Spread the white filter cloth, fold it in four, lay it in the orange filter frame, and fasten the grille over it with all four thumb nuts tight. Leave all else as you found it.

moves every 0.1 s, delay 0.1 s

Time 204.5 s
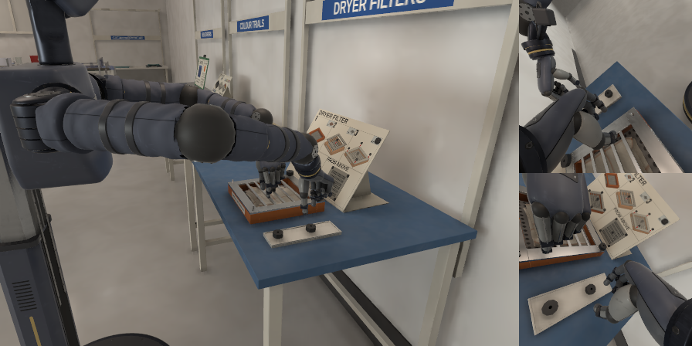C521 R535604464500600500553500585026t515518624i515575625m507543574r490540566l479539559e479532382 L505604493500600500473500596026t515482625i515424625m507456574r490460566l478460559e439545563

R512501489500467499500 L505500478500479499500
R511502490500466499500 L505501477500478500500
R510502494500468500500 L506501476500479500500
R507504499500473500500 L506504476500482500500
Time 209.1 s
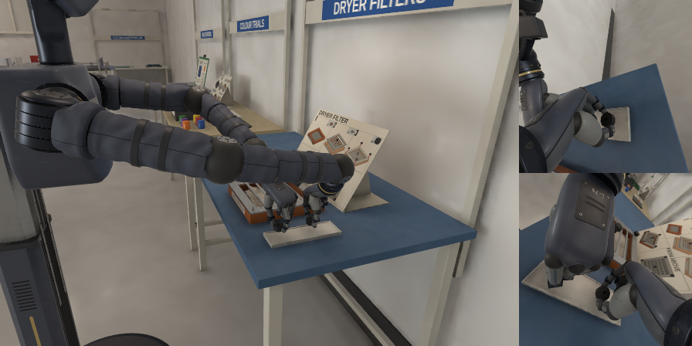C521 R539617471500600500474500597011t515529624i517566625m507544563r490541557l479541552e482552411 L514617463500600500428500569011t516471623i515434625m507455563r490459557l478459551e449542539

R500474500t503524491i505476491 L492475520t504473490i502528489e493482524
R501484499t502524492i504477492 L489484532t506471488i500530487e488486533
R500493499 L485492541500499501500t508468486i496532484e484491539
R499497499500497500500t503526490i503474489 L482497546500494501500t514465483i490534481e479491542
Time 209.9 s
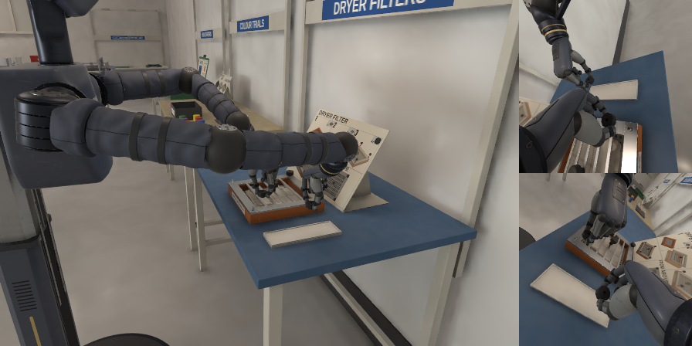C521 R537605471500600500463500593012t514529623i516566625m507545563r490543556l478542551e483546410 L502605492500600500416500554012t520472624i516436624m507455563r490457556l478458551e437530567

R483500508500474500500t505532487i505469486 L478500543501458500500t497478493i503517494
R479499509500474500500t505530488i504472488 L479499541501456500500t495481494i502516495e486505515
R476499509499474500500t504527490i504474490 L480500538501456500500i503517494e492504509
R473500510499473500500t503525491i503476491 L481500535501456501500t497480494i503519494e496503505
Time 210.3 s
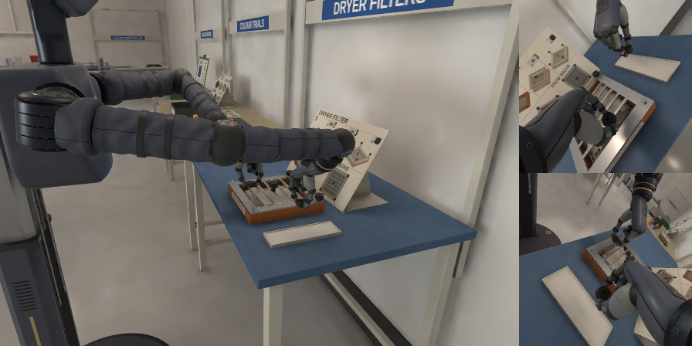C521 R529605474500600501431500573012t516528624i516565625m507545563r490543556l478542551e482546420 L492605512500600499400500497012t521471624i515434625m507455562r490457556l478458551e428532578

R470500512500473500500 L481500534501456501500t499478493i503521493e501504499
R469500512500474500500 L483500532501456501500t500475491i504524491e503507497
R469499513500474501500t503524491i504477491 L484500529501456501500t501474491i504525491e506507494
R468499513499474501500t502523492i504478492 L486500526501456501500t501472490i505527490e507508493
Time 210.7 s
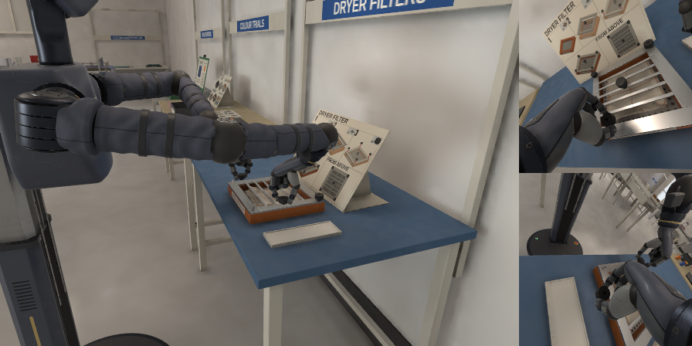C521 R517605479501600500408501539012t517528624i515565625m507545563r490543556l478542551e482546424 L484604527501600499424500435012t518471624i515434625m507455562r490457556l478458551e426535579

R468500513499474500500t502522493i504479493 L488500523501457501500e507509493
R471499512500475500500i504478492 L489501519500459502500e510499490
R473500511500477501500 L490501516500463502500t502474490e511486490
R479500508500482501500t501523492 L493499512501470501500e509485492
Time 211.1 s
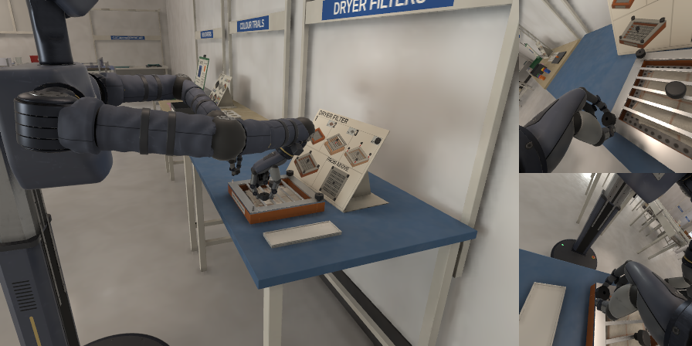C521 R503604485501600500400501500012t517528624i516566625m507545563r490543556l478542551e481546428 L479605538501600499479499402011t516470624i519433625m507455562r490457556l478458551e429536577

R484500506500488500500e498500505 L495499508501478501500t505473490i501529488e506487493
R492499503500494500500t501525491i503476491e500498503 L498500504500488501500e505491497
R497500501t502526490i504474490 L500500501i503528489
Lt502474491i504525491
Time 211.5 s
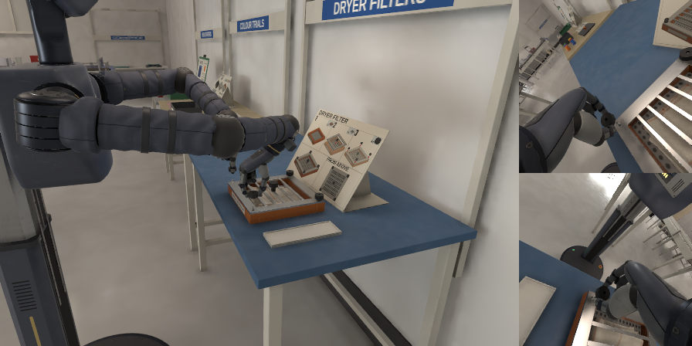C521 R496604488500600500402500480012t517528624i515566625m507545563r490543556l478542551e481545431 L476604542500600500513500401011t517471624i515434625m507455562r490457556l478458551e431531574

R500500500 Lt501476492i504523492
Lt501478493i504522493
Rt501525491i504475490 Lt501479493i504521493
Lt501480493i504520493
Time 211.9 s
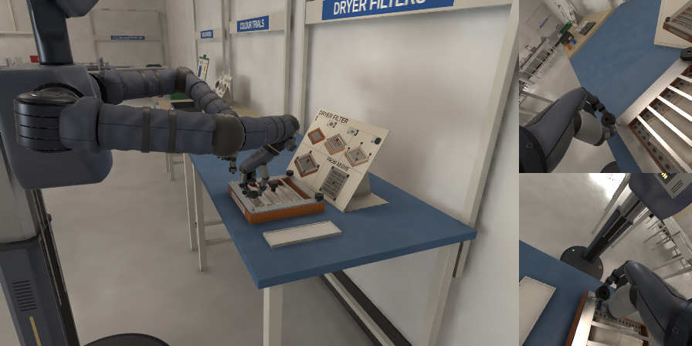C521 R496604488500600500402500480012t517529624i515566625m507545563r490543556l478542551e481545431 L477604542500600500513500401012t517471624i515434625m507455562r490457556l478458551e431531574

Lt501481494i503520494
Rt501524491i504477491 Lt500481494i502520493
Rt501523492i504477492 Lt501478493i503523492
hold
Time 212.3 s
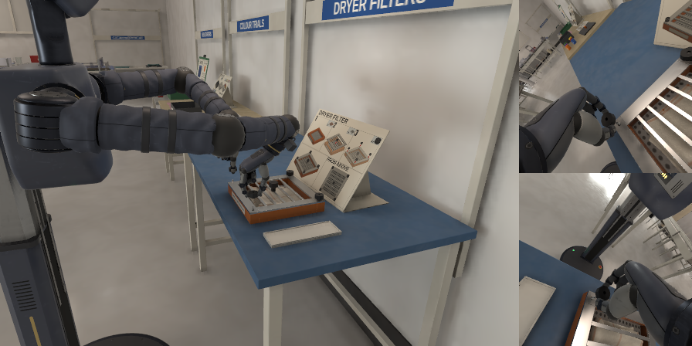C521 R496604488500600500402500480012t516528624i515566625m507545563r490543556l478542551e481545431 L477604542500600500513500401012t517471624i515433625m507455562r490457556l478458551e431531574

R500502500 L499502500t501479493i503522493
R500504501t501522493i504477492 L499504500
R500505501 L500505500
R500506501t501521493i504478492 L500506500i504520493
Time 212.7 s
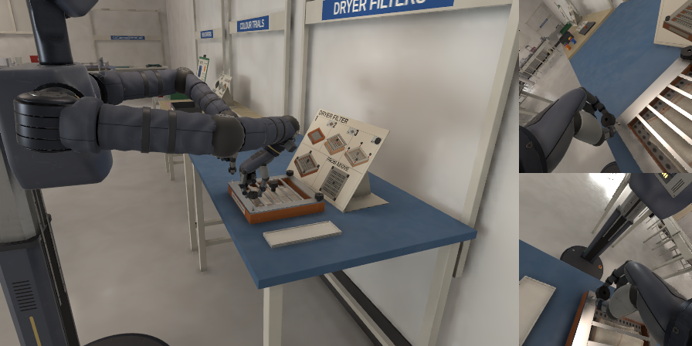C521 R496605488500600500402500480012t516528624i515566625m507545563r490543556l478542551e480546432 L476605542500600500513500401012t516471624i515434625m507455562r490457556l478458551e431531574

R500506500t501521493i504479493 L500506500t501481494i503519494
R500506500i503480493 L500505500t501482494i503518494
R500505500t501522493i503478492 L500505500t501482495
R500505501t502525491i503475490 L500506500t501483495
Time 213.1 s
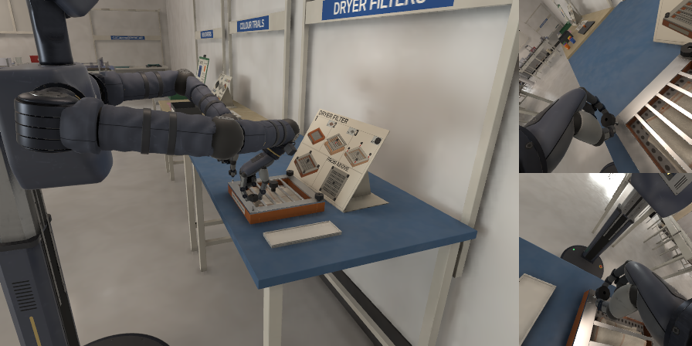C521 R496608488500600500402500480012t515528624i516566625m507545563r490543556l478542551e480547433 L477608542500600500513500401012t516471624i515434625m507455562r490457556l478458551e432533574

R500505501 L500505500t501482494
R500506500t502524491i504476491 L500505500t501480494i503518494
R500506500 L500505500i503519494
R500505500 L500506500t502478493i504520493
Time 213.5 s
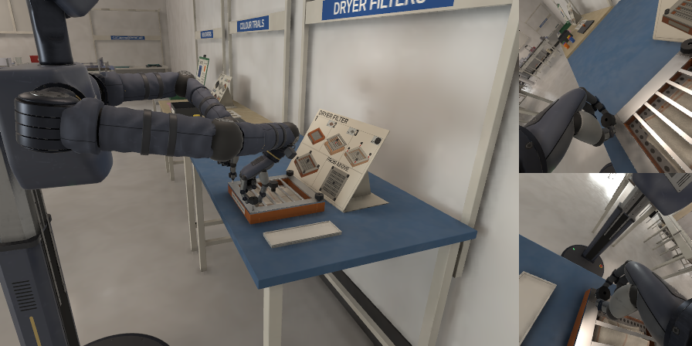C521 R496610489500600500402500480012t515528624i515565625m507545563r490543556l478542551e479548433 L477610542500600500513500401012t516472624i515434625m507455562r490457556l478458551e432534573

R500505500 L499506500
R499506500 L499505500
R500506500 L499506500t502476492i503522492
R501506500 L500508500500500500500t502474491i502525491
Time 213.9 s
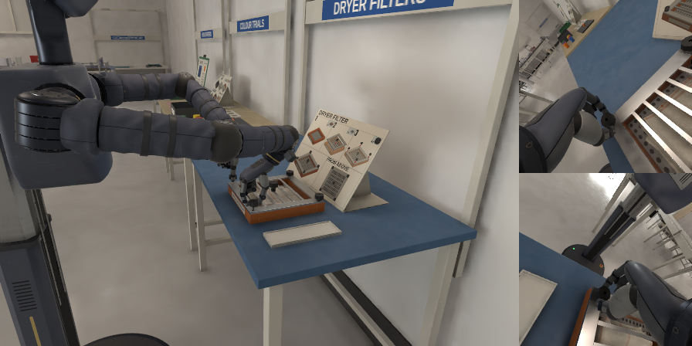C521 R496613489500600500402500480012t515528624i515566625m507545563r490543556l478542551e479550434 L476612542500600500513500401012t516472624i517434625m507455562r490457556l478458551e432535573

R501505501 L500510500t503472490i503526490
hold
Lt503473491i504525491
Lt500489496i499508497
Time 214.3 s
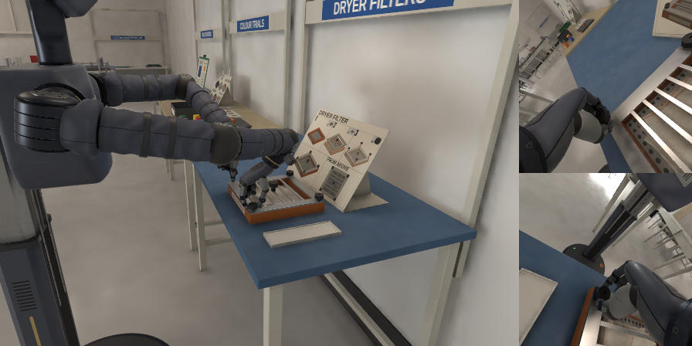C521 R496615489500600500402500480012t515529623i515566625m507545563r490543556l478542551e479551435 L477614542500600500513500401000t517459621i519447621m507455563r490457556l478458551e432537573

Lt501491497i499506498
R500501500 L499501499t500494499i500503500
L499498499t500500501i500499501
L499493500500501500500t499503501i499497502
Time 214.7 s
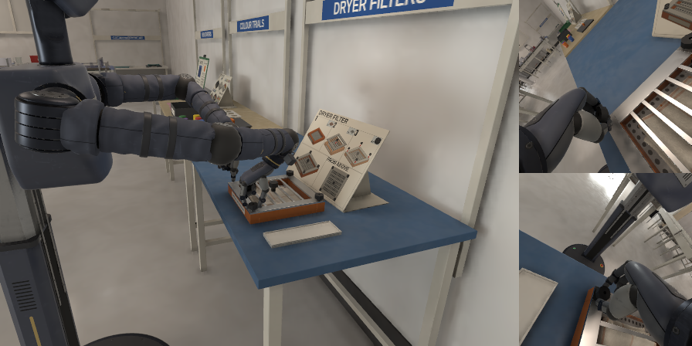C521 R496615489500600500402500480012t515528623i515566625m507545563r490543556l478542551e479551434 L477614542500600500513500401000t516458621i517447621m507455562r490457556l478458551e432537573

L500489502500504500500t499505501i499496501
L503487506500508500500t499504502i499497502m500501502r500500501l501501501
L507489511500513500500t500504501i499497501m500501503r500501503l501501502e492487509
L508493514500518500500t500504501i499497501m500501504r500501504l501501503e489486511
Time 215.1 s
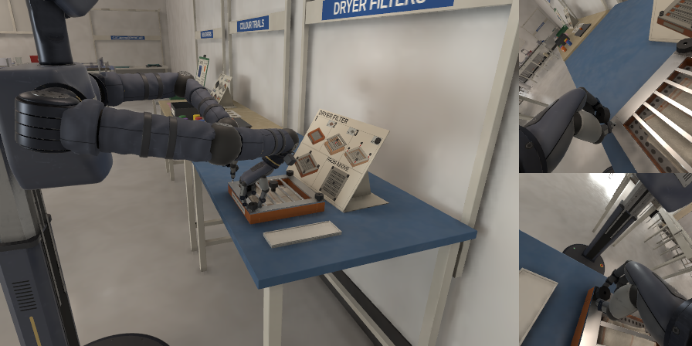C521 R496615489500600500402500480012t515528623i515566625m507545563r490543556l478542551e479551434 L477610543500600500507500400000t515463623i516442623m507455563r490457556l478458551e431534575

L511496517500523500500t500506501i499495501m499501507r500502506l500502505e486488513
L513499518500527500500l500501504e483492515
L511500514500521500500
L504501506500510500500t500502500i500499500m500500502r500500502l500500502
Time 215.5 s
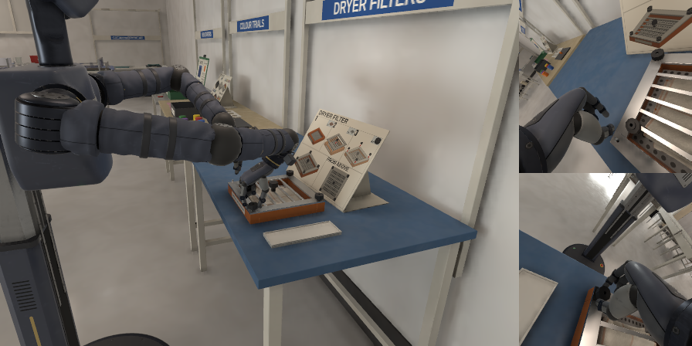C521 R496615489500600500402500480012t515528623i515566625m507545563r490543556l478542551e479551434 L482608551500600500473500404007t515469624i515437625m506457570r490459562l479460556e425529580

L501501501m500500502r500500502
Lm500500502l500500502
R500500500 Lt500503500i500498500m500500502r500500502
L500499499498501497500t500511500i500489500m500499502
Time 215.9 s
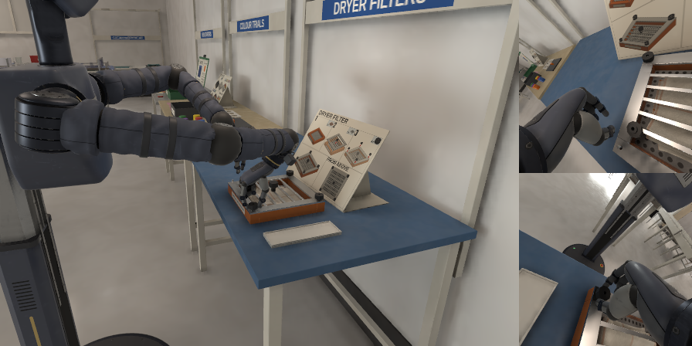C521 R496615489500600500402500480012t515528623i515566625m507545563r490543556l478542551e479551434 L483608552500600500464500407009t515471624i515435625m506457572r490459565l478460558e423529582

L499499498496501492500t500512500i500489500l501501501
L498498497494502487500t500509500
L499498495493503483500
L499498494491503480500
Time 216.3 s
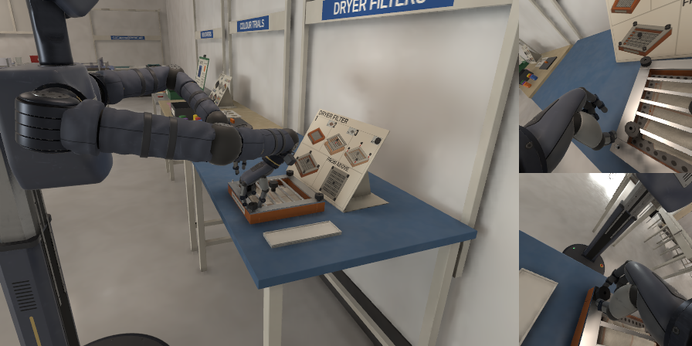C521 R496615489500600500402500480012t515528623i515566625m507545563r490543556l478542551e479551434 L483608551511599495462499407026t515482624i515425625m506456574r490460566l479461560e419529586

L499499494490503478500
Re500500500 L499500494490503477500e473513515
L499501493490504477500e472520513
L499502493490504479500e469529512
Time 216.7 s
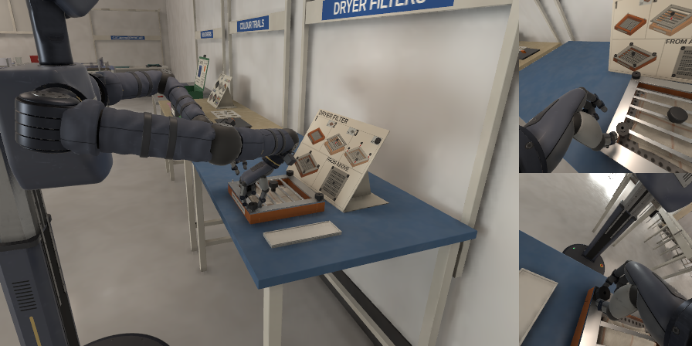C521 R496615489500600500402500480012t515528623i515566625m507545563r490543556l478542551e479551434 L484607548541589480458499409028t515483624i515424625m506456574r490460566l479461560e408535593

L500503495490503480500e469533509
L500503496492503483500e476528504
L499502497495502488500e481522502
L500501498497501493500
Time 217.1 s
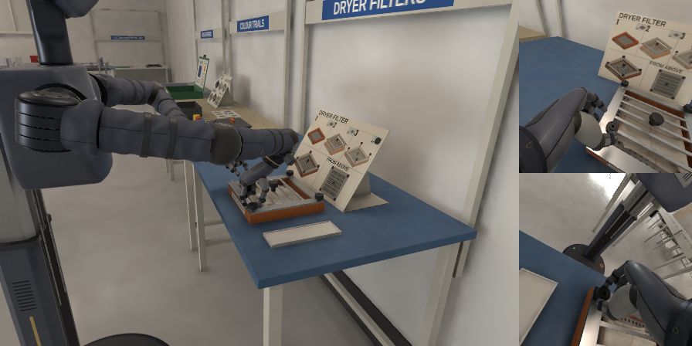C521 R496615489500600500402500480012t515528623i515566625m507545563r490543556l478542551e479551434 L485607545563569465453499412028t515483624i515424625m506456574r490460566l479461560e396547596

L500501499
hold
hold
hold
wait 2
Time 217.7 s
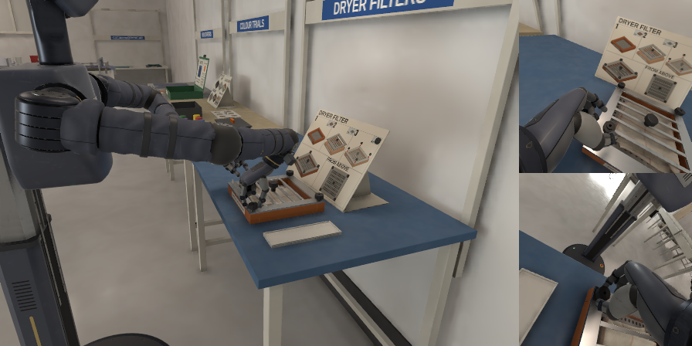C521 R496615489500600500402500480012t515528623i515566625m507545563r490543556l478542551e479551434 L485608544567565463452500412028t515483624i515424625m506456574r490460566l479461560e393550597

Rt501524492 L502504499500499500500
L504508498e504511496
L506511496500498500500e504517495
L506513496500498500500e504518494
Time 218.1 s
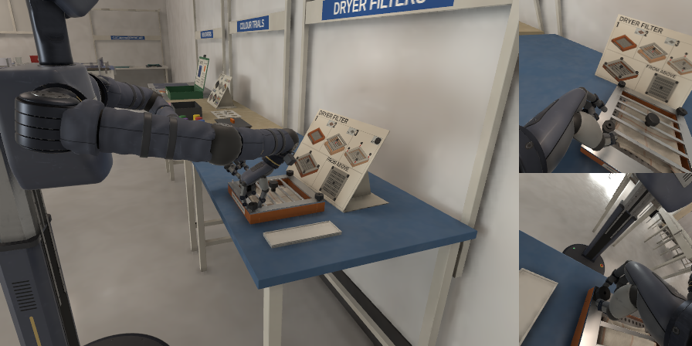C521 R496615489500600500402500480012t515528624i515565625m507545563r490543556l478542551e479551434 L486610543567565464453500412028t515483624i515424625m506456574r490460566l479461560e394552596

L505513497e502516494
Rt501523492i504477491 L502512498e500512496
L500510500e498510497
L500507500e498509497
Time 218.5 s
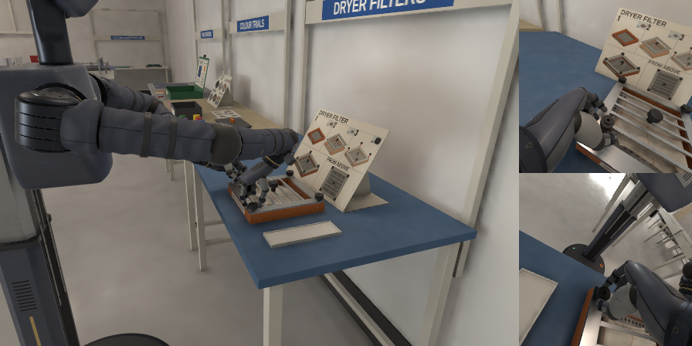C521 R496615489500600500402500480012t515528624i515565625m507545563r490543556l478542551e479551434 L488615542568565465454500411028t515483624i515424625m506456574r490460566l479461560e395559594

hold
hold
Rt501524492i504476491 Lt500495500i499504500
Lt500488500i499511500
Lt501489498i501510498m500500499r500500499l500500499
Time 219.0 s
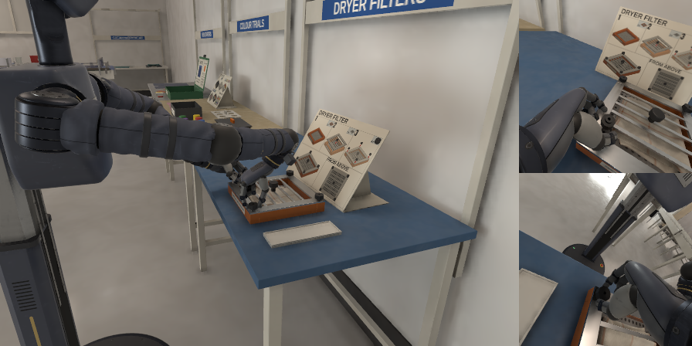C521 R496615489500600500402500480012t515528624i515565625m507545563r490543556l478542551e479551434 L488616542568564465454500411027t515482624i516424625m506456574r490460566l479461560e394561593

Lt502475493i503525493m500500497r500500497l500500498
Lt504462484i506537483m500500497l500500497
L500501500t503469488i504530488m500500497r500500497
Lt502477493i502522493m500500497r499500497l501499497
